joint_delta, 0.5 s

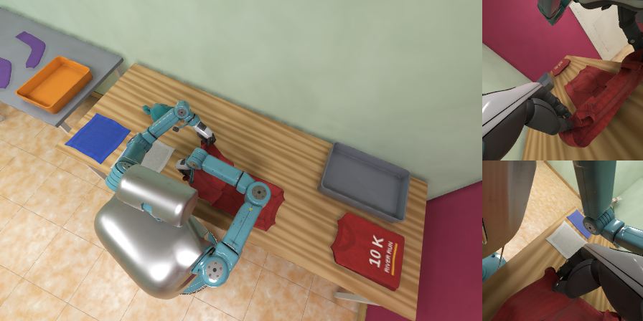R joints 95 -6 -89 99 89 -64 -1, 280 160 202, 5 -17 -98, -27 95 -18, 2, tips 15 35 125, 21 52 126, 3 52 125. L joints 41 40 -15 103 86 -89 -40, 472 214 203, 4 -17 -98, -26 95 -18, 0, tips 15 -37 125, 22 -51 126, 4 -52 126. Torso joints 320. Base. Camera 57 -266 1296, 37 24 -90, 66 -74 8

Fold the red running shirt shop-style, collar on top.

R500503500504499500501498t504532486i499479490m502490495 L501499498501498500502500t504467485i497519491m500510495 B484556500
